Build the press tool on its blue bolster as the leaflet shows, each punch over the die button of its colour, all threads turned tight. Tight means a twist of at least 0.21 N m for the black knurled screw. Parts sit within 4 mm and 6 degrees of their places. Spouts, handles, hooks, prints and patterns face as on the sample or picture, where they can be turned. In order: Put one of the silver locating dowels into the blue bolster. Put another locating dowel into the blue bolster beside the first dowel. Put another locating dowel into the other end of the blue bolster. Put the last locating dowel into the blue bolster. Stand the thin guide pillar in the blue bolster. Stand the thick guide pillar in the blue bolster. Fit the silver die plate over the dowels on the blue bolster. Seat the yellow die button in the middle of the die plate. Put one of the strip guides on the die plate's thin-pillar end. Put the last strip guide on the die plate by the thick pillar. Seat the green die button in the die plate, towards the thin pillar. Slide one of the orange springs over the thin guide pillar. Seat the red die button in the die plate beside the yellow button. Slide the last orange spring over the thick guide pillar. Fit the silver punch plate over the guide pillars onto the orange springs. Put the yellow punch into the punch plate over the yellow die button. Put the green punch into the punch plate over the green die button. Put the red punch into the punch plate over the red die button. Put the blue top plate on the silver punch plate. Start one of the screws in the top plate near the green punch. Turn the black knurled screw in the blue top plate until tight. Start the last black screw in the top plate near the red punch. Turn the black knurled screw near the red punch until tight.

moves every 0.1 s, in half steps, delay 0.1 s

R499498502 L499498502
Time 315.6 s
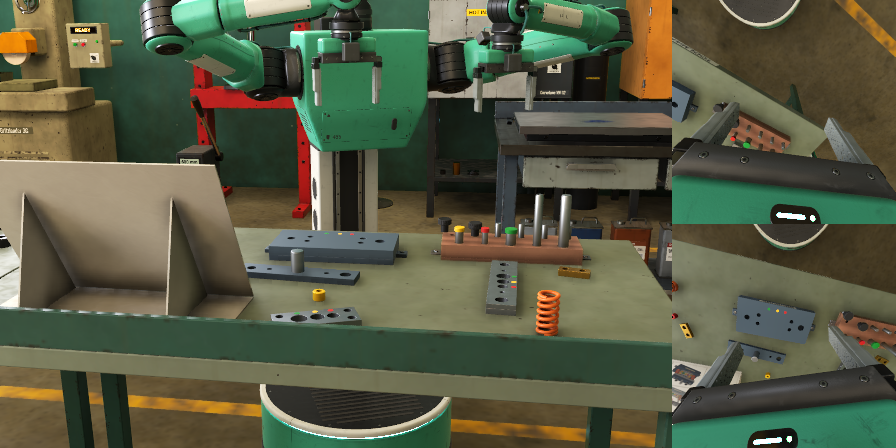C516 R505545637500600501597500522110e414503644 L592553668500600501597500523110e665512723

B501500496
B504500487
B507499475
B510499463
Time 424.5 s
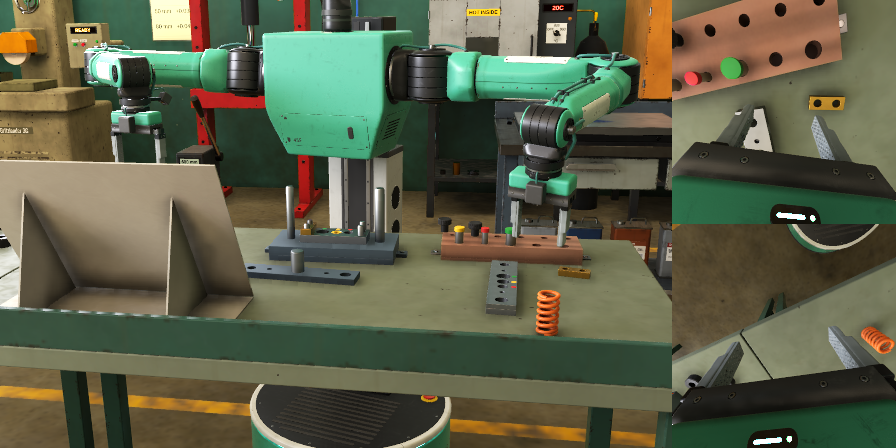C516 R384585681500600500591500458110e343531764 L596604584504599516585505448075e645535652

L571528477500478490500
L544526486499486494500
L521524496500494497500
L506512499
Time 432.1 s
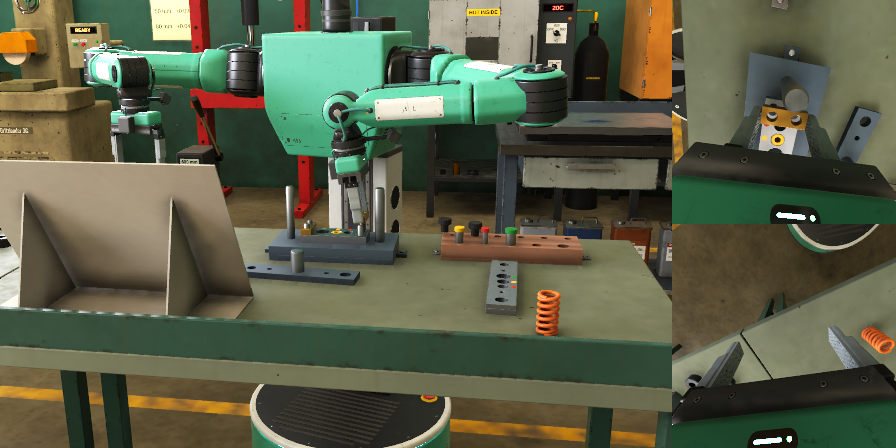C516 R384585681500600500591500458110e343531764 L512599616515599497483499401056e595537603

L502500501502500501500
hold
L502498501
hold
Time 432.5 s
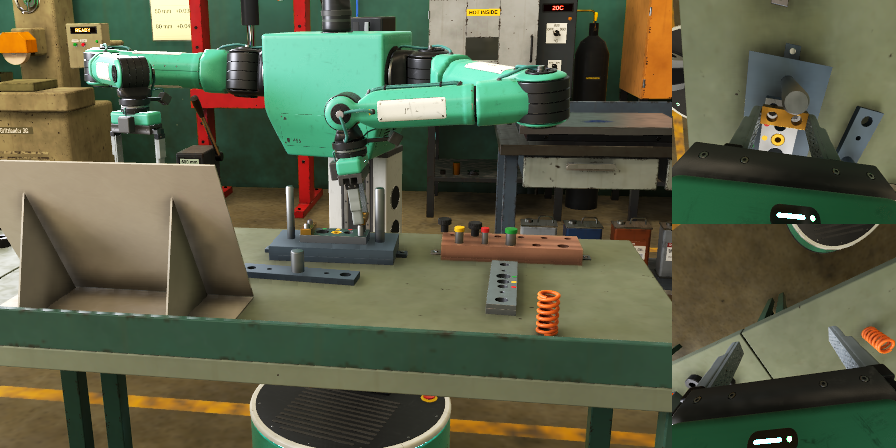C516 R384585681500600500591500458110e343531764 L512600616514599498483500401056e596538603

L502504501
L502512501
L502516501
L502518501
L502522501
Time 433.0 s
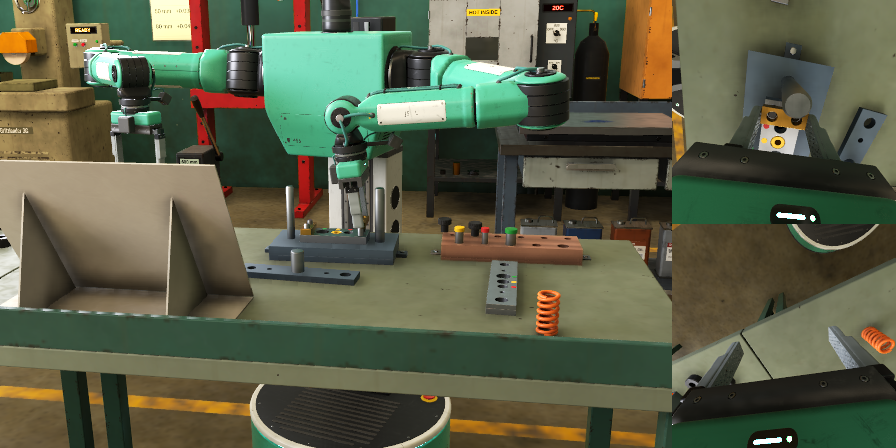C516 R384585681500600500591500458110e343531764 L512602616514599498483500401056e596539603

L502526501
L503528500e493506499
L503528500
L502526501
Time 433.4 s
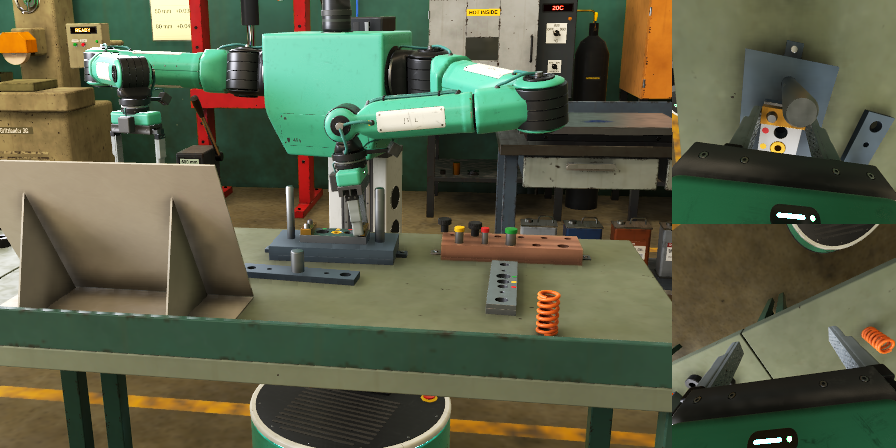C516 R384585681500600500591500458110e343531764 L512606616514599498483501401056e595540603

L503534500
hold
L504532501
hold
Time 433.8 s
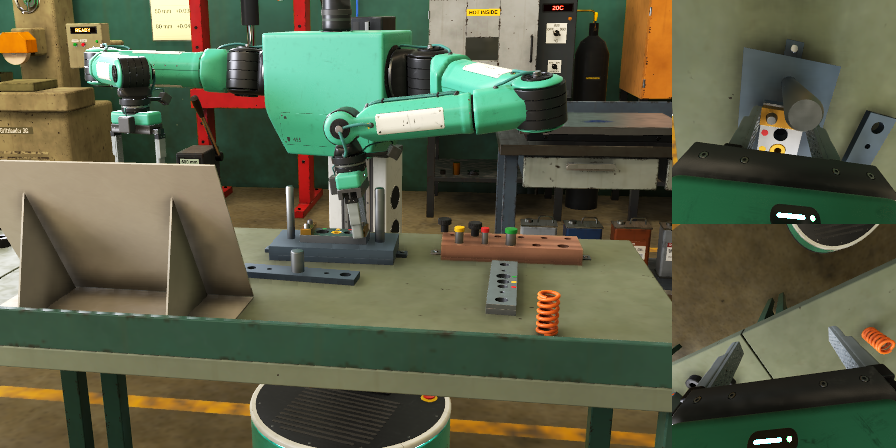C516 R384585681500600500591500458110e343530764 L512607616514599497483499401056e595541603

hold
L504518501
L504510501
L504504501
L503500502502500501510
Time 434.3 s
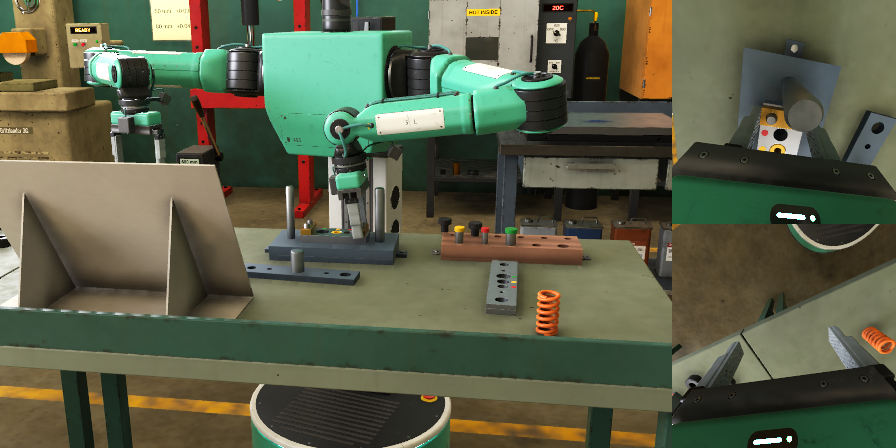C516 R384585681500600500591500458110e343531764 L512607616514599497483500401056e595541603

L503500502502500501508
hold
L502498501
hold
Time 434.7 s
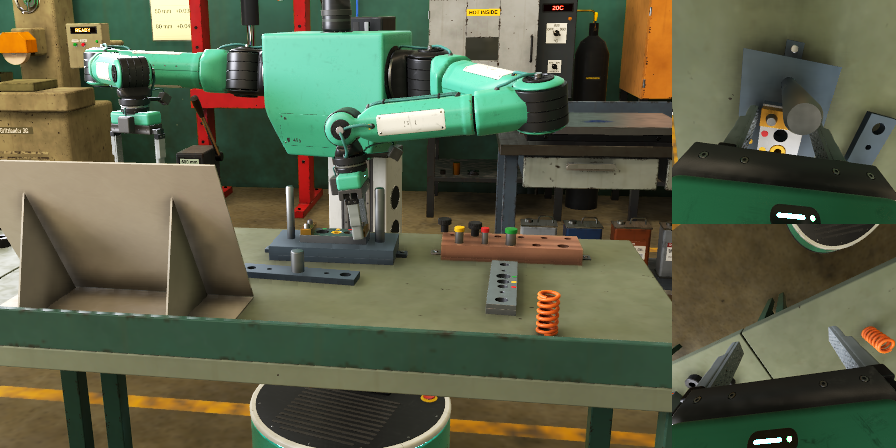C516 R384585681500600500591500458110e343531764 L512607616514599498483500401064e596541603

L502498501
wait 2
L502486501
L502470501
L502446501
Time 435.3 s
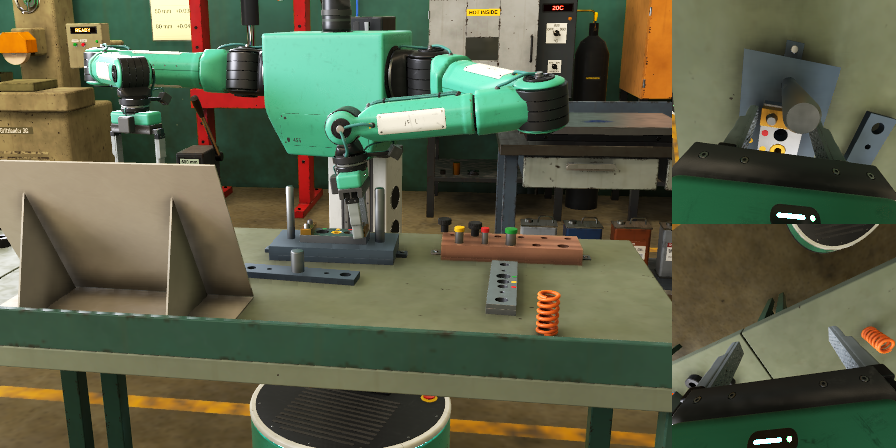C516 R384585681500600500591500458110e343531764 L512606616514599498483500401064e596540603

L504424498
L508412493
L513412487500500500491e515456507
L525430471
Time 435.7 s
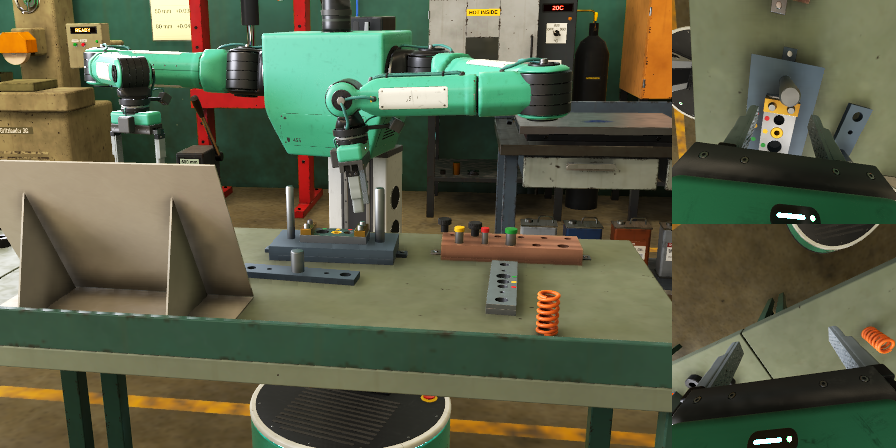C516 R384585681500600500591500458110e343531764 L512591615514599498483500401064e597534604

L536452454500500503500
L549476434
L559494422500500503500
L563504417500500503500
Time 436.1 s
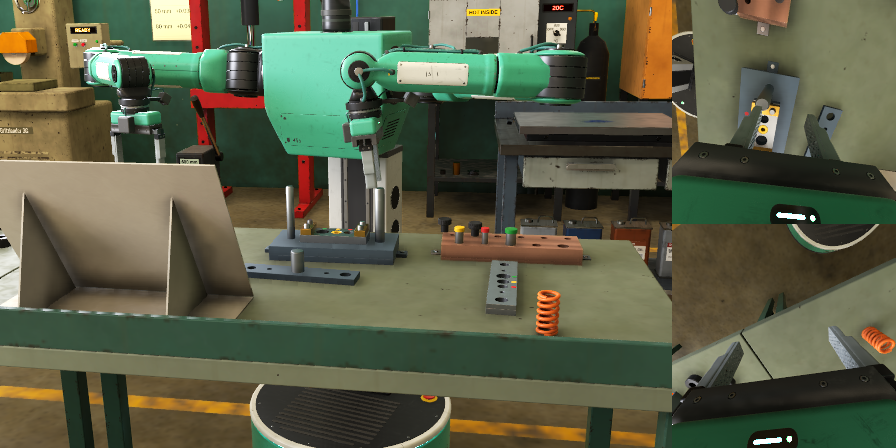C516 R384585681500600500591500458110e343531764 L519580605512599498483500401055e606529609

L561510416500500503500
L560512417499500504500e531504525
L559514419e525500520
L560514417499500502500
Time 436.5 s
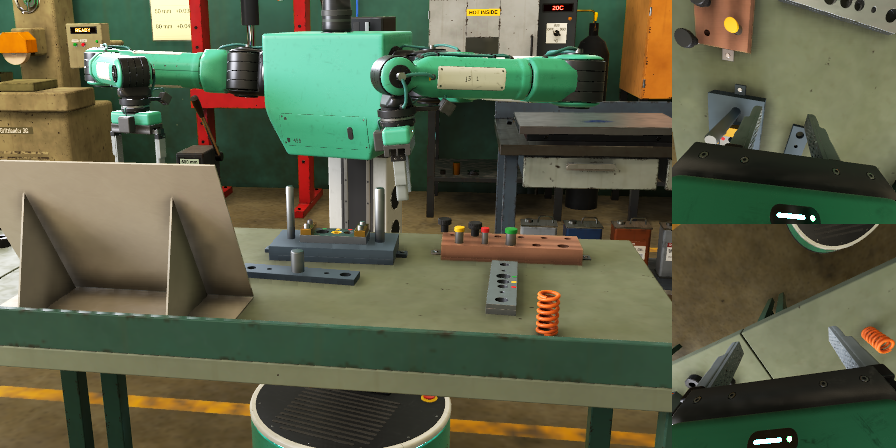C516 R384585681500600500591500458110e343531764 L533582586510600499483501401055e616531615

L560516417499500504500
L560516417
L560514417499500502500
L557514418498500503500
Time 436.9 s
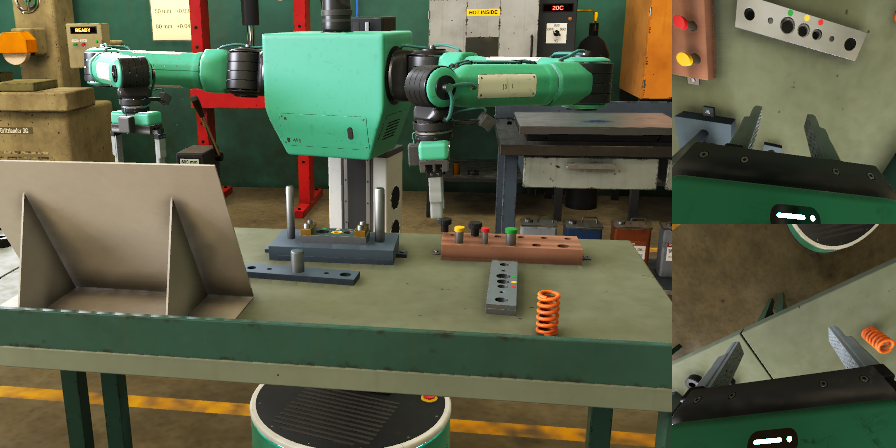C516 R384585681500600500591500458110e343531764 L546585567507600499483501401055e620533619

L557516418499500504500
L557514418e485498490
L557514418500500503500
L557514418499500504500
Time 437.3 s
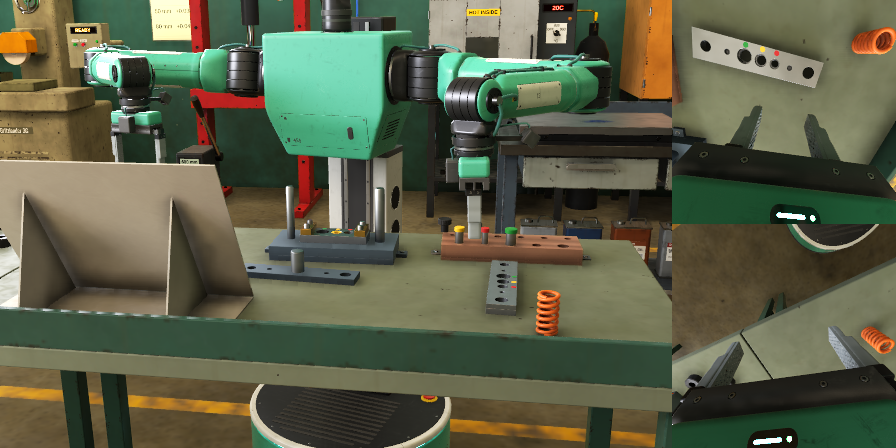C516 R384585681500600500591500458110e343531764 L559589548505600500483501401055e619534618

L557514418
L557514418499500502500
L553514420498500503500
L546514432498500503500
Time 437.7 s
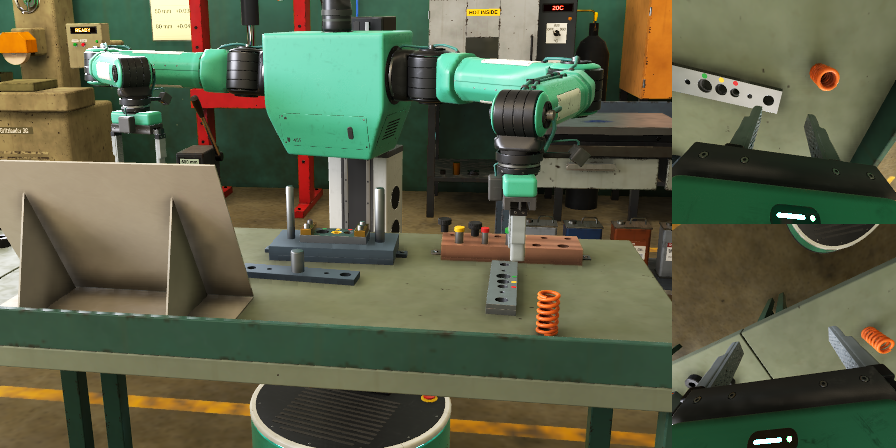C516 R384585681500600500591500458110e343531764 L572593529502600501483501401055e613535613

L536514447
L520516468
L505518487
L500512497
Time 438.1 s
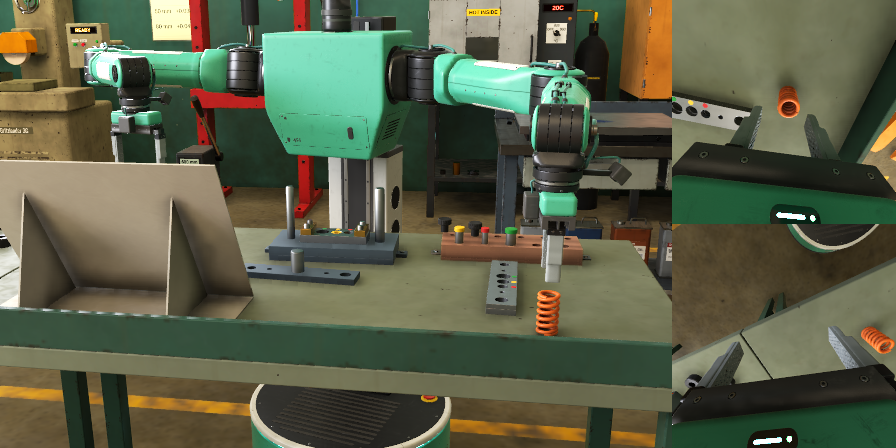C516 R384585681500600500591500458110e343531764 L580596517500600500483500401055e604537607

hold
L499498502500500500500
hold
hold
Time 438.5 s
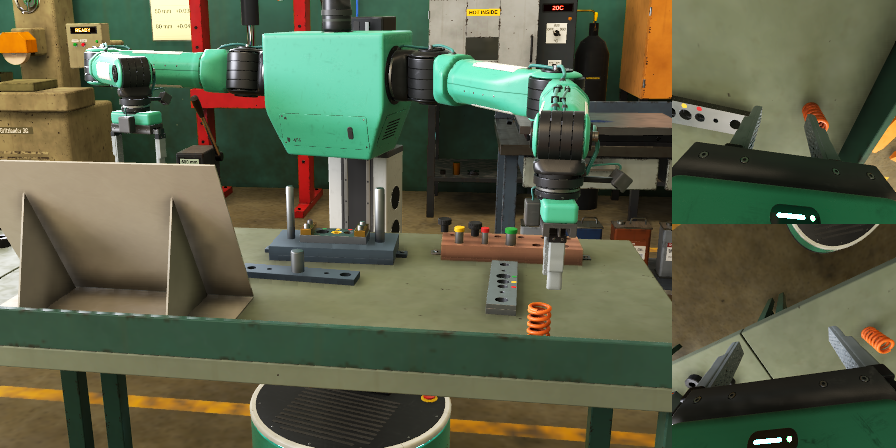C516 R384585681500600500591500458110e343531764 L580598516500600500483500401055e603538607

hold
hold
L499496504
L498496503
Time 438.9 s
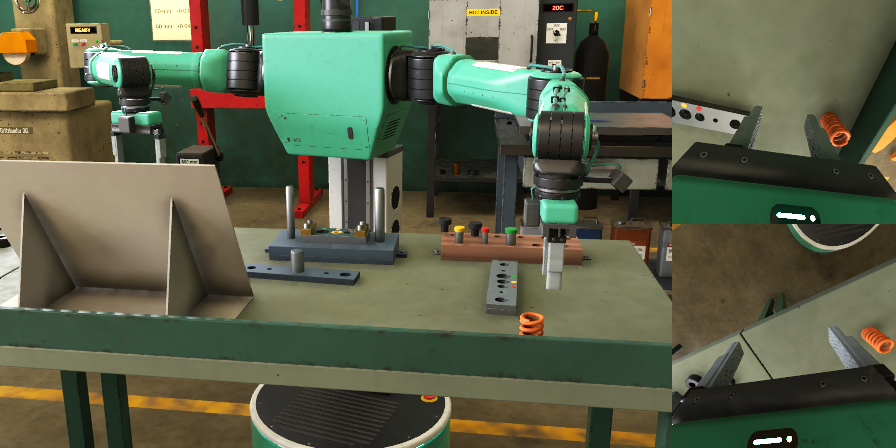C516 R384585681500600500591500458110e343531764 L580598516500600500483500401055e603538607

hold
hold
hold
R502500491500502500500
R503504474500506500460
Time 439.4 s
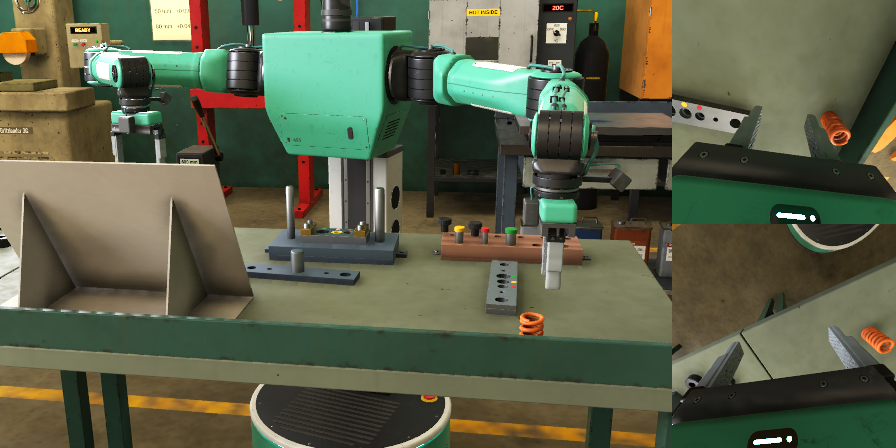C516 R384585681500600500591500458110e343531764 L580598516500600500483500401055e603538607

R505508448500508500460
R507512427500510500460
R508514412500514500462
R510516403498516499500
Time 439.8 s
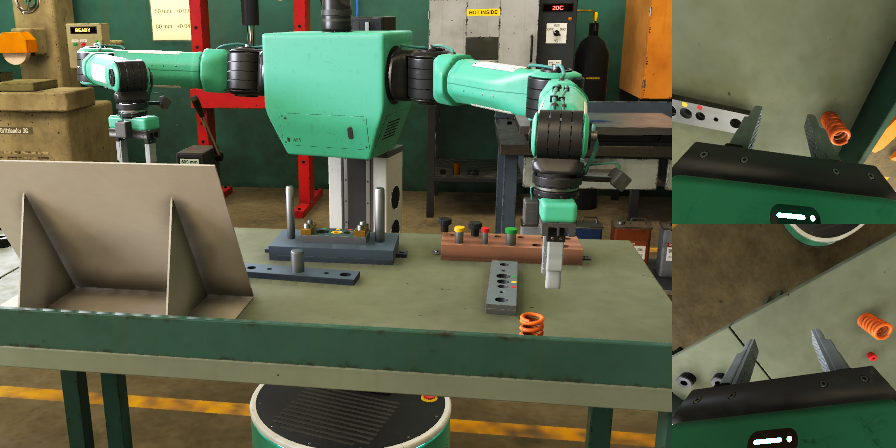C516 R385587670500600501588500453062e341530752 L580598516501600500483500401055e603538607

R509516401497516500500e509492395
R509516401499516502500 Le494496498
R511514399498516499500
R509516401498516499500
